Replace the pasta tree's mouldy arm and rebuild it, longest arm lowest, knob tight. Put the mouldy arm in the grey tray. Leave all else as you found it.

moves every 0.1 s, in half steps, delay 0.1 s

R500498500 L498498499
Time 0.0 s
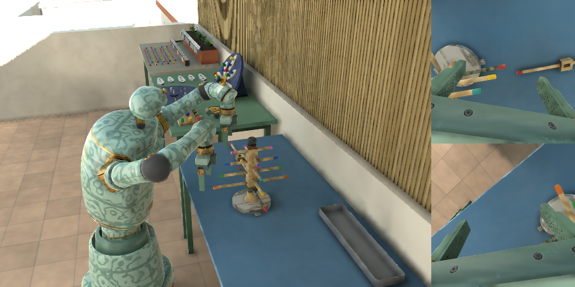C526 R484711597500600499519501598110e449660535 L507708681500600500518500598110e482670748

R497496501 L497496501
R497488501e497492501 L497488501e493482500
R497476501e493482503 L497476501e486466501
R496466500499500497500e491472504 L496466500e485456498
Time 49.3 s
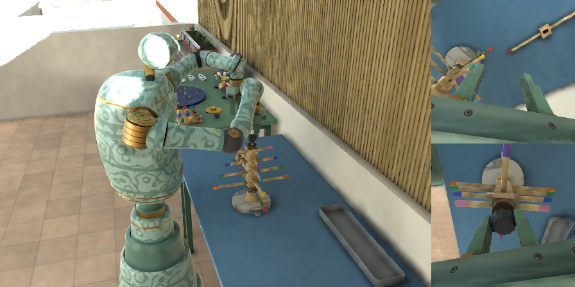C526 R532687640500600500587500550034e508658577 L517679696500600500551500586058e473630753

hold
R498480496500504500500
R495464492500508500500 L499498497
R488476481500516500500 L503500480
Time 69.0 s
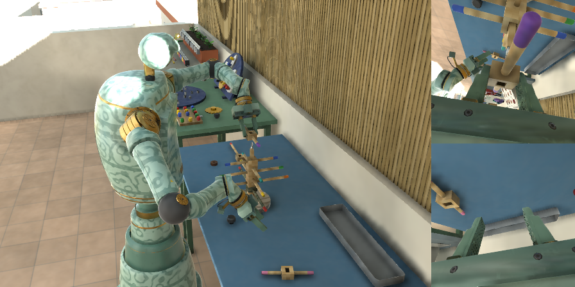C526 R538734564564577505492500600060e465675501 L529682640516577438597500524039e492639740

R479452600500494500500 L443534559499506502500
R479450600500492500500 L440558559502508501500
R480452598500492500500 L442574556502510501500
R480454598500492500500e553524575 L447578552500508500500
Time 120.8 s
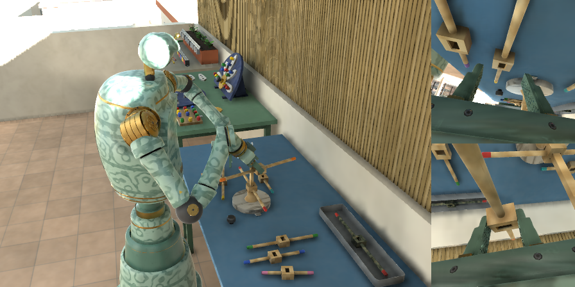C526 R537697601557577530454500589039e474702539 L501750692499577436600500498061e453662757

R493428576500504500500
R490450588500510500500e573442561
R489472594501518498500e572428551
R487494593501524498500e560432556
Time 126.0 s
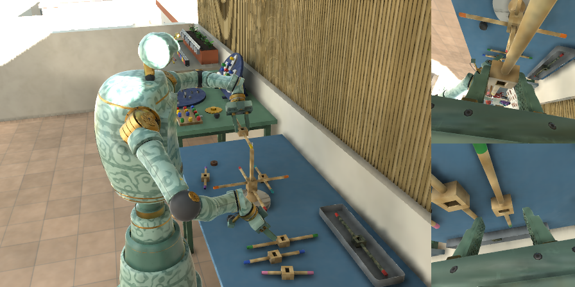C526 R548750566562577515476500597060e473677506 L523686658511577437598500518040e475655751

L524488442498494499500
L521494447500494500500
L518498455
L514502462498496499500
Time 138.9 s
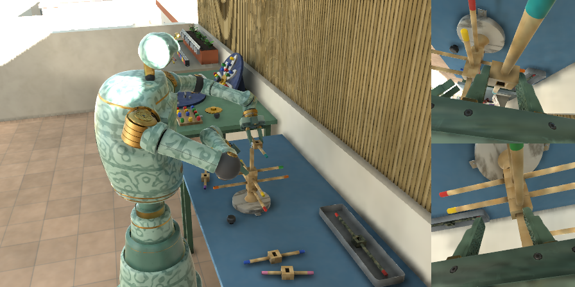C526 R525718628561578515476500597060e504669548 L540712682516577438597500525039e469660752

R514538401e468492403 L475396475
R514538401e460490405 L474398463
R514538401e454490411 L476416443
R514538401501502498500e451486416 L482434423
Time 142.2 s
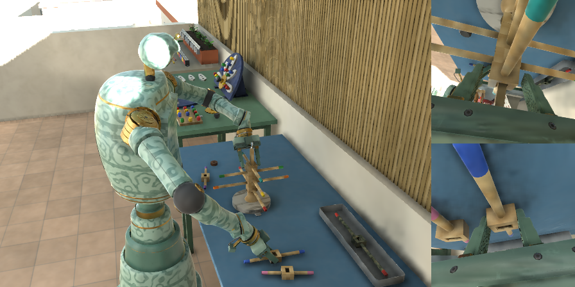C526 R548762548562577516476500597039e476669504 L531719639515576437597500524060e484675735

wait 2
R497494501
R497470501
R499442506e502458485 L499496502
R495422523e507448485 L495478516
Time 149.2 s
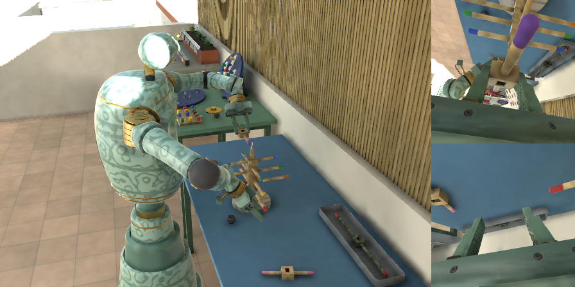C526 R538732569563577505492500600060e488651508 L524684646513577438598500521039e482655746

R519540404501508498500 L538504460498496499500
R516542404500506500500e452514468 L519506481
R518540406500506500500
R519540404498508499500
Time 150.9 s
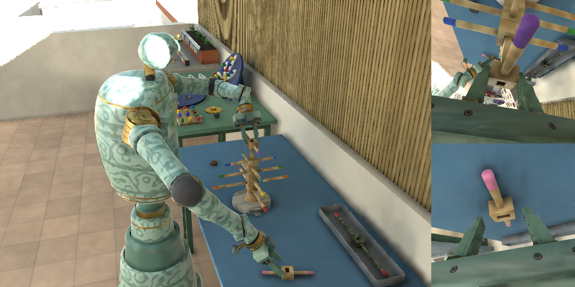C526 R552757527564577499501500600060e476660500 L531693639515576437597500524039e490661738

R524530499501500498487e520524524 L497558501
R513516498e512512515 L499546502
Re504504505 L499532502
R499498502 L497516501
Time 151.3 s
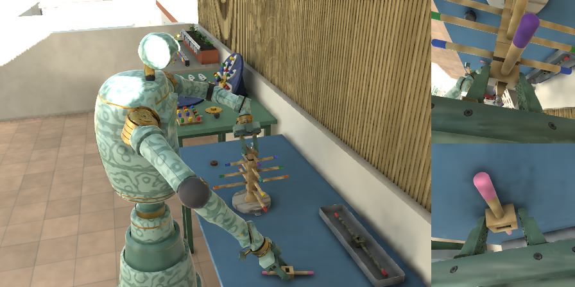C526 R556762527564577500501500600047e480665505 L531705639515576437597500524039e487667737

hold
hold
R500500500500500500460 L499502502502500501521
R500498500500500500460
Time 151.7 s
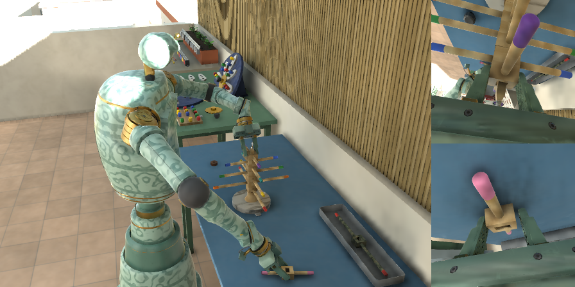C526 R556762527564576500501500600047e480665505 L531706639515576437597500524039e487668737

R500498500500500500461
hold
hold
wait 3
R497494501 L498496503
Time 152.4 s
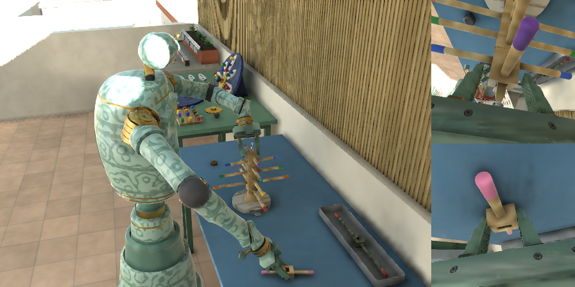C526 R556762527564577500501500600039e480665505 L531706639515577438597500524060e487668737

R497470501 L494478517
R499440506 L491458534
R494420529 L483452551503496499500
R486416553499496502500 L477466564506492501500
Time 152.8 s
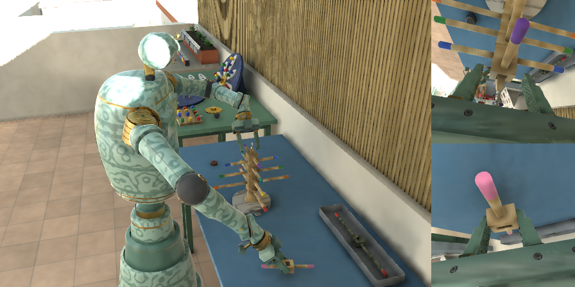C526 R556753529565576500501500600039e479660503 L530700645516577438597500524060e485665740

R483422574499494502500 L470500575511488505500
R483432586500494500500 L463534583516482505500
R482438590500494500500 L459550585519478507500
R481436592500494500500 L457556589520476510500
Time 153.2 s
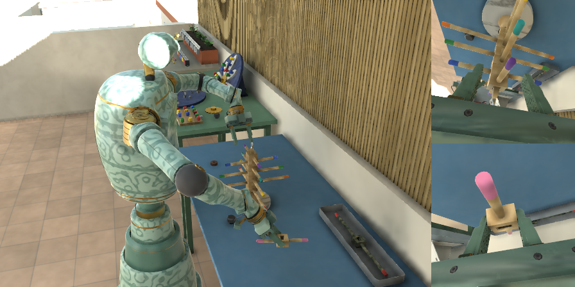C526 R553737545564577502498500600039e479652500 L523703661520583447594500535060e474658750

R479438591500494500500 L457556586520476510500
R481438592500494500500 L457556586520476510500
R482438590500494500500 L458556587520476510500
R481438592500494500500e542474535 L457558586519478512500
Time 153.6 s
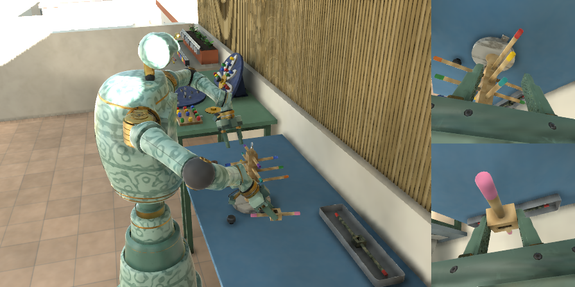C526 R548724565564577504493500600039e484648504 L514715680522591464585500552060e461653757

R482438590500492500500e545472544 L457558586518478513500
R481438589500492500500e543472548 L457558586518476513500
R481438589500494500500e545468556 L456558583517476515500
R481438589500494500500 L455558580517476515500
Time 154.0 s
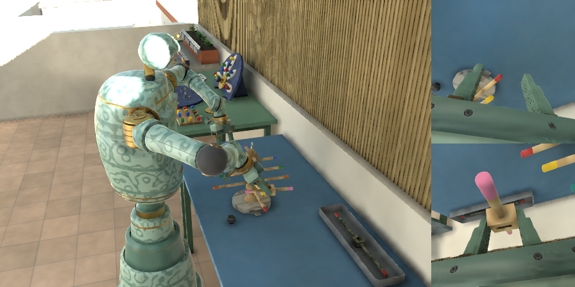C526 R544710585564577508488500599039e494643513 L505728699518596479575500566060e451648760

R481436592500494500500 L456560583517476515500
R482436590500494500500 L456560583516476517497
R481436592501494498500 L454560582515476518497
R482440590501494498500 L457556574511478516500
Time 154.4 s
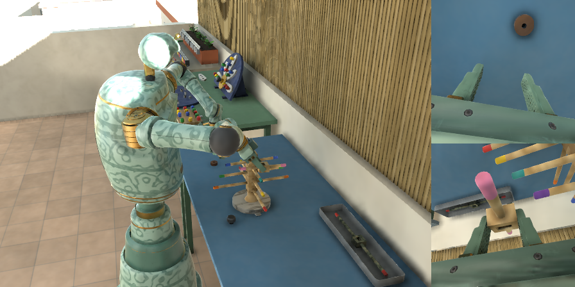C526 R540696605563577510484500599039e503635528 L496742717509599493561500579057e447646761

R482440590500494500500e521448581 L465544561509482512500
R480442593500494500500 L474530545508488510500
R478460597500492500500 L486514522504494505500
R479482600500492500500
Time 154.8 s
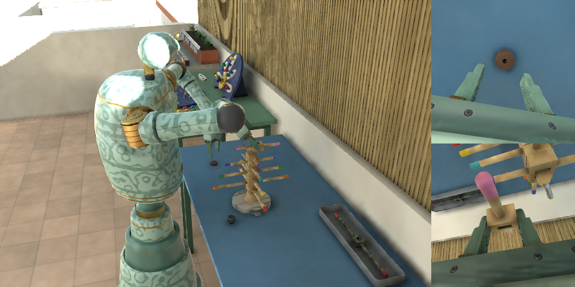C526 R536684625563577513480500598039e508624546 L489750729500600500552500586057e446647761

R482498583501494498500 L500500500
R486508557501496498500
R492508528
hold
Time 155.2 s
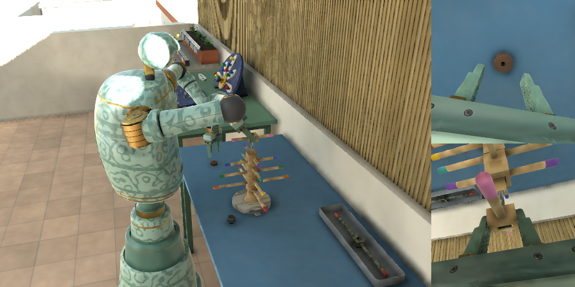C526 R532684641562577515476500597039e510623563 L489751729500600500551500586057e446647761

hold
hold
hold
hold
R497518498 L500516500
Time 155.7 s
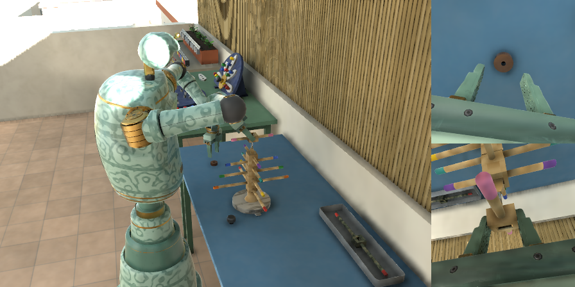C526 R532685641562577515476500597039e510624564 L489751729500600500551500586057e446647761

R494538499 L500536500
R496550500 L500546500
R497552501 L499548502
R498544499 L499542502
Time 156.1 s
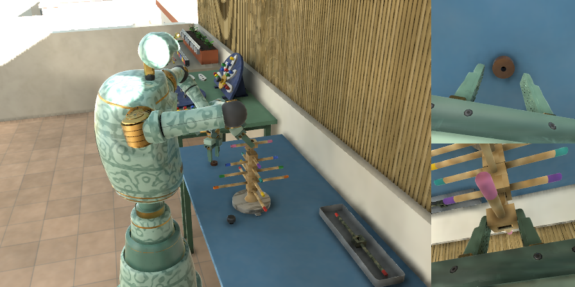C526 R532693641562577515476500597039e510628565 L490759729500600500551500586057e448651760

R498534499 L500534500
R499520502 L500518500
hold
hold
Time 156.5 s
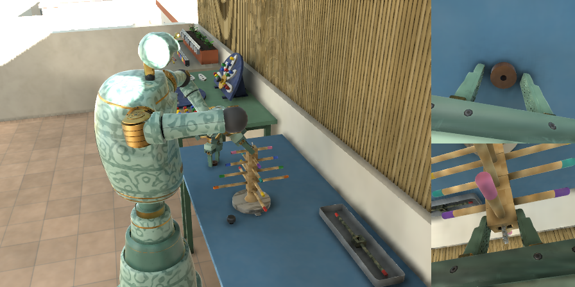C526 R532699641563576515476500597039e511633565 L490765729500600500552500586057e450656759

R497500501500500500521 L499500502500500500490
hold
R499498502
L499498497
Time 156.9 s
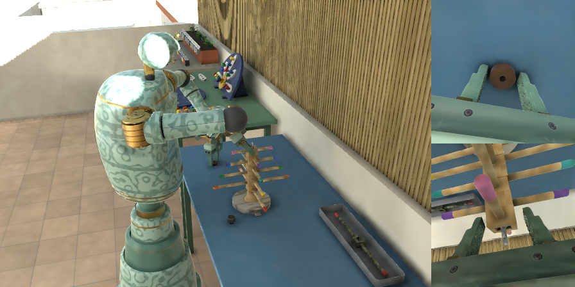C526 R531699641563577515476500597060e511633566 L489765729500600500551500586047e450656759

hold
hold
L500498500500500500460
L500498500500500500460
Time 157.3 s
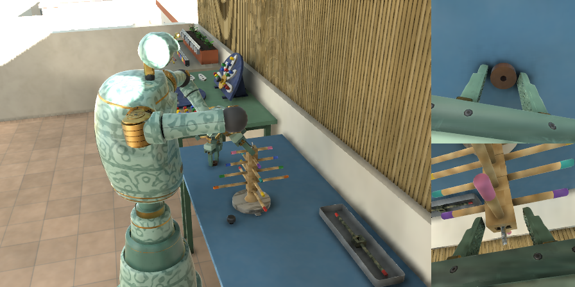C526 R531699641563577515476500597060e511633566 L489765729500600500551500586045e450656759

L500500500500500500463
hold
R500500500
hold
R497496498
R480476495
R464456490500498500500 L498494499
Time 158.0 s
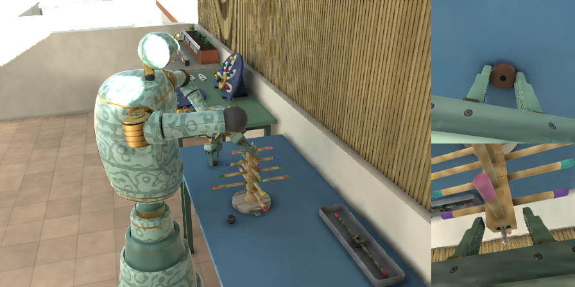C526 R531699641563577515476500597060e511633566 L490765729500600500551500586037e450656759

R456452487499496502500 L498468499
R456460487499490502500 L504438493
R463484491500480504500 L514418473
R472510492498472508500 L522414453
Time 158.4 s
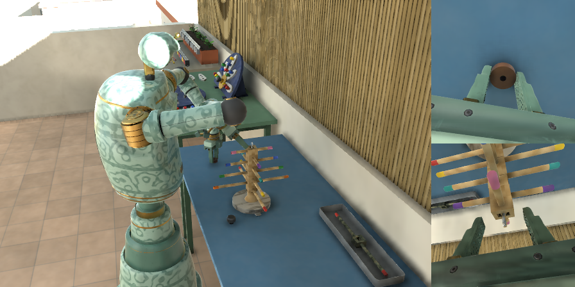C526 R523690639561577518472500596060e510625563 L490758729500600500551500586037e449652760

R475526491496466510500 L532418433
R476528490496464510500 L537428421
R475528491494462510500 L540428416
R473528490494462510500 L540430416
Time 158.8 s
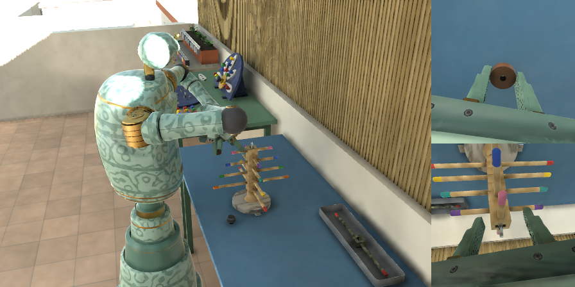C526 R517694637551581530450500587060e510631554 L496740716500600500552500586037e450650760

R473528490495462509500 L540432416e565526479
R474528489495462509500 L539430414
R475528487493462507500 L541430415
R474526489491462506500 L540430416
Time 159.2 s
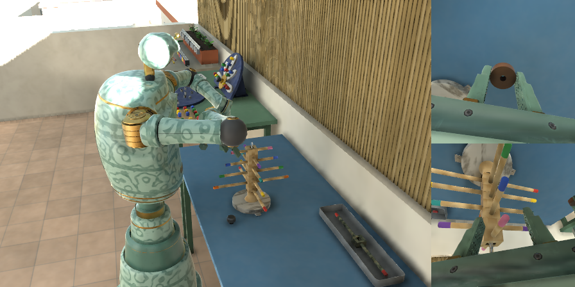C526 R511700635536585539427500569060e509637546 L504725698500600500552500586037e463655756

R474526489491462506500 L538430415
R475526487492464505500 L537432417498500499500
R476526485492464505500 L540432416
R478526486491462506500 L540430416
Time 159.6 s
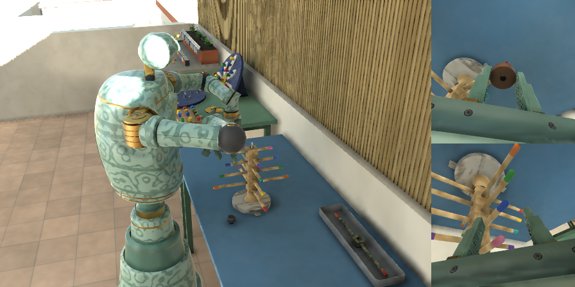C526 R506706632522588541411501546060e508640541 L512710680500600500552500586037e482657746

R481528486490462505500 L538428415
R484528483491462504497 L537430417
R487526483492462502497 L536430419
R490526482492462502500 L538432420497500501500
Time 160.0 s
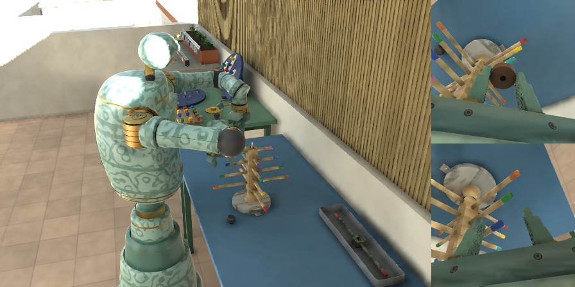C526 R502712629508592539402500519057e508642539 L520695662500600501552499586037e499648731

R492528483490462501500 L538432420
R495528481490462501500 L535432423e538456423
R500528481491462499500 L527446437
R503528480491462499500 L519462453
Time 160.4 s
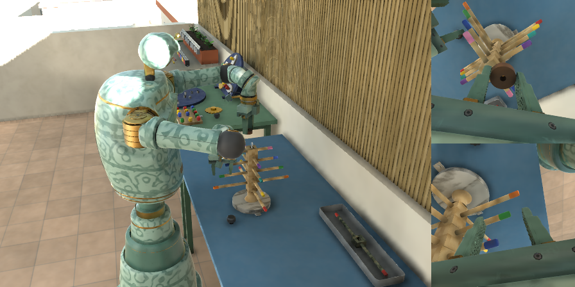C526 R501718625497594534400500491057e508643539 L528680645499600500552500586037e509638714

R503528480491462499500 L510480476
R505528480492462498500
R505528480490462496500
R505528480491462495500
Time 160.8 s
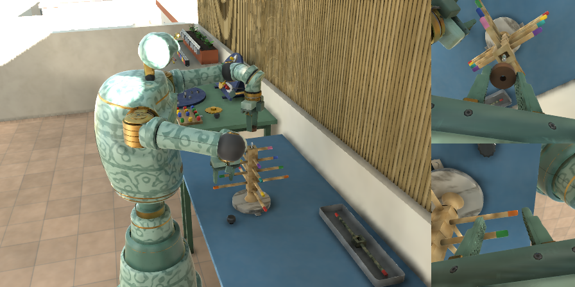C526 R502725621490596525407500463057e508646540 L531675639500600500552500586037e512634707

R508528479493464496500
R508528479493462496500
R508528479491462495500
R508528479493464493500 L499498502
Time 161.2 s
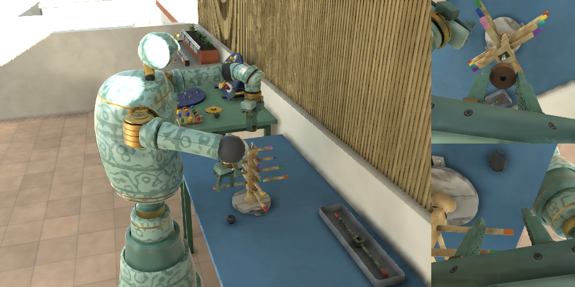C526 R504731617487598516421500439057e508649541 L531675639500600500552500586037e512634707

R507528481495464492500
R508528479495462492500
R510528480495462492500
R510528480495462492500
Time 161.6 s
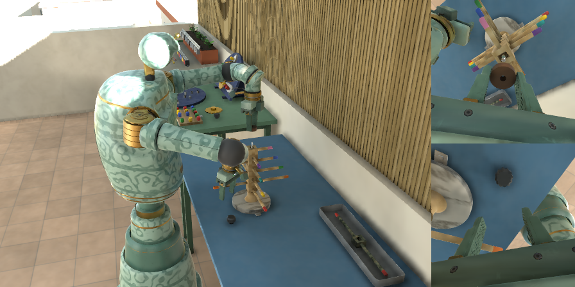C526 R506738612489599508441500419057e508652542 L531675639500600500552500586037e512634708

R509526482495464492500
R509526482496464491500e500508504
R509528482496464491500
R510528483498464492500
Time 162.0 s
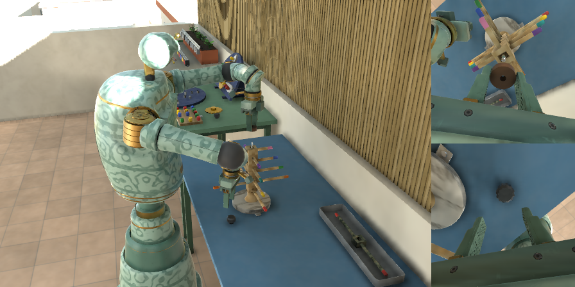C526 R508744608494600502466500406057e507655543 L531675639500600500552500586037e512634708

R508522486500472493500
R506514490500480496500
R501506494499490497500
hold
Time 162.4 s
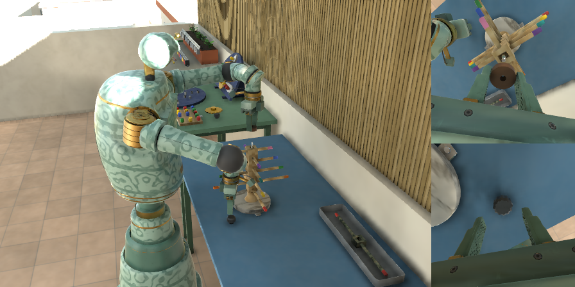C526 R510749605499600500487500401057e506658542 L531675639500600500552500586037e512634708

hold
R500500500500500500500
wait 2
R499516502 L500522500
R498536503 L499544502
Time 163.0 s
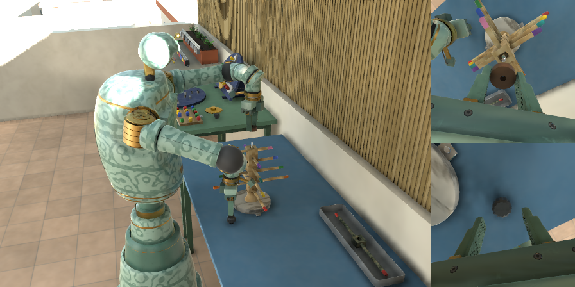C526 R510749605500600500489500401057e506658542 L531675639500600500552500586037e512634708

R499546502 L499556502
R499546502 L499554502
R499542502 L497540501
R499532502500500500490 L497526501e499526502
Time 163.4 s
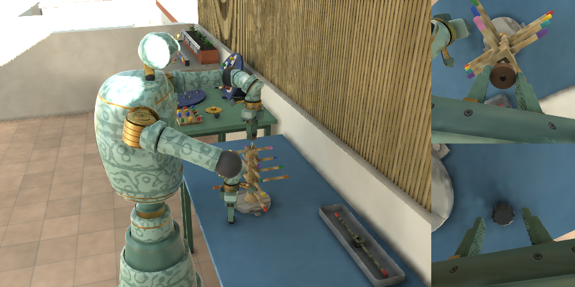C526 R510758605500600500489500401057e505664545 L531686639500600500552500586037e512642708

R499518502 L499518502e499524497
L500514500e499516497
L498508499
hold
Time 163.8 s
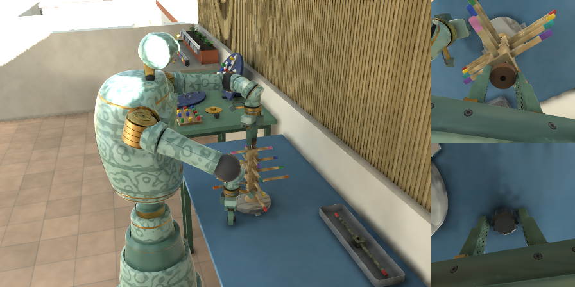C526 R510763605499600500489500401047e504668546 L531690639500600500552500586037e511646708

hold
R500498500501500498460
R500498500500500500460 L500498500
R500500500500500500464
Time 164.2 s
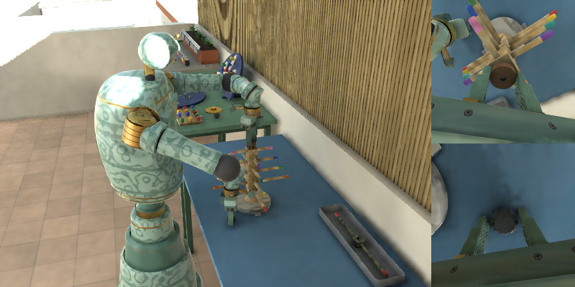C526 R510763605500600500489500401036e504668546 L531691639500600500552500586037e511647708

hold
hold
hold
R500470500 L500508500
R500438500500496500500 L499518502
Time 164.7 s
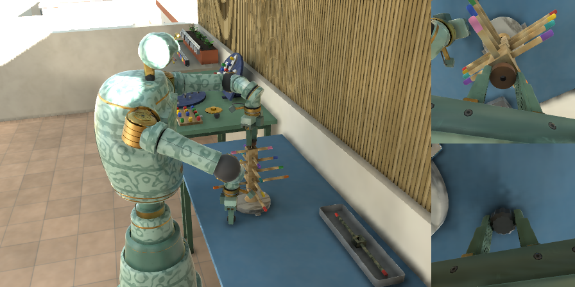C526 R510763605500600500489500401034e504668546 L531691639500600500552500586037e511647708

R502424501500488500500 L497522501
R502422504499478502500 L497518501500500500521
R503430507499470502500 L498510499
R503440507499464502500
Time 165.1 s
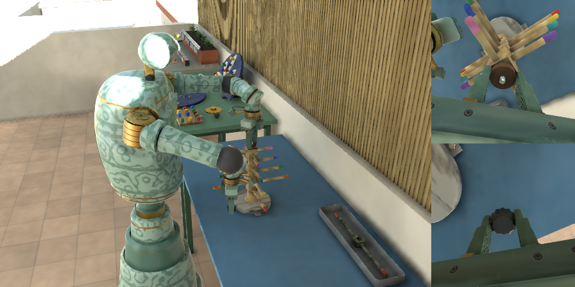C526 R510748606500600500498500400034e507658543 L531695639500600500552500586042e511649709

R503446507499462502500
R503446507502462501500
R503446507502462501500
R503446507499462502500 L500494500
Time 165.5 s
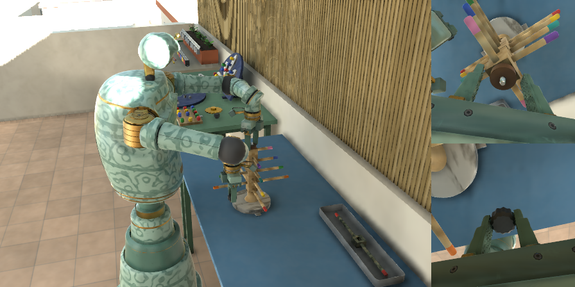C526 R511736607500600500525500403034e508649542 L531696639500600500552500586058e511650708

R505446508499462502500 L500470500
R505448508500462500500 L498446503
R505446508502462501500 L487438518
R503448507502462501500 L476448539500500500503
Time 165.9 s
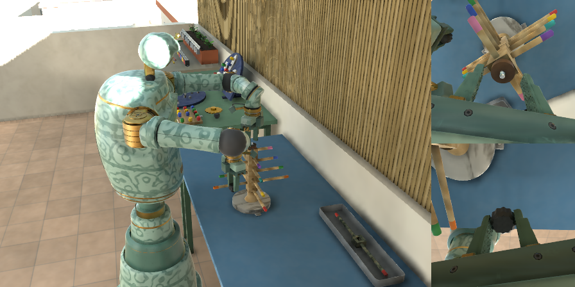C526 R512724609500600500552500415034e508642542 L531690639500600500552500586058e511645709

R506450513500462500500 L461470563
R508450514499462502500 L449486583500500500503e459494583
R510452518499462502500 L444494595e447502590
R511454521500462500500 L441496595502500501500e438498589
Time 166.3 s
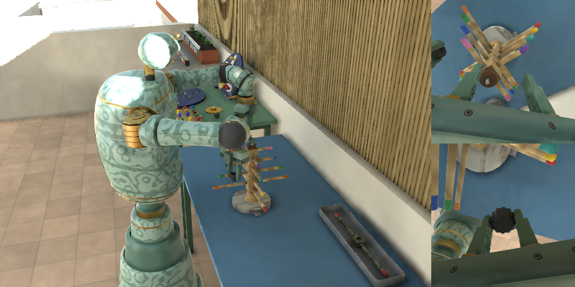C526 R513713611500600500574500433034e509636542 L524682652500600499552500586063e506639722

R511458523500462500500 L441496595e428500590
R515458526500462500500 L441496595502500501504
R518460528500462500500 L440498597
R519462530502462501500 L441496595
